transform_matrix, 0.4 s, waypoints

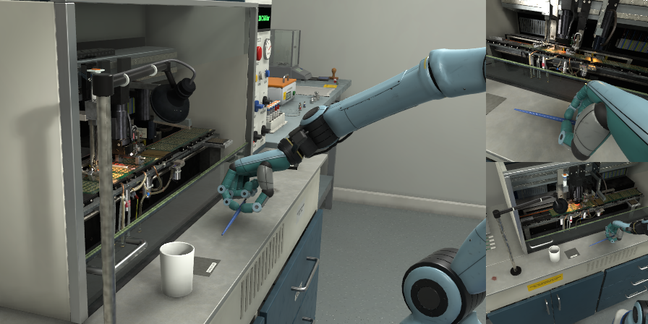R 575 289 922, -22 40 -89, 72 68 13, 0, tips 21 43 128, 22 64 130, 8 53 77, -12 50 69, -26 48 63. Camera -457 826 1353, 85 -45 -26, -46 -89 3
matrix: -0.655 0.722 -0.221 0.575 0.614 0.680 0.400 0.289 0.440 0.126 -0.889 0.922; gripper: 0.000; thumb: 0.021 0.043 0.128; index: 0.022 0.064 0.130; middle: 0.008 0.053 0.077; ring: -0.012 0.050 0.069; little: -0.026 0.048 0.063

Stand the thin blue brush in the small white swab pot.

matrix: -0.711 0.692 0.124 0.553 0.672 0.617 0.409 0.311 0.207 0.374 -0.904 0.952; thumb: 0.021 0.046 0.127; index: 0.023 0.061 0.129; middle: 0.008 0.053 0.078; little: -0.025 0.048 0.062
